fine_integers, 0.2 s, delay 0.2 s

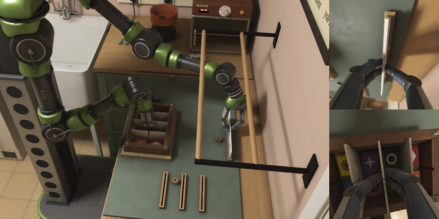R 416 -97 65, 18 -13 -98, -5 -99 12, 2, tips 0 -12 144, 12 8 146, -12 8 147. L 748 -71 53, -11 -34 -93, 99 -3 -10, 0, tips 0 8 145, 12 -7 147, -12 -7 146. Base. Camera 575 -1070 1091, -7 72 -69, 99 11 1
41602,-9660,6472,30026,-530,2752,232,0,-1167,14429,1151,756,14650,-1151,792,14667,74850,-7050,5269,20849,20583,-4785,0,0,754,14474,1152,-688,14692,-1151,-722,14627,0,0,0

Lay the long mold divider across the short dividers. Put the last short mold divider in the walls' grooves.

42521,-11061,10208,30146,-807,2643,4757,0,-3462,14545,1152,3207,14647,-1151,3242,14663,74791,-7030,5617,20846,20580,-4788,0,0,-1707,13020,1152,1600,13500,-1152,1368,13440,14,-18,-5
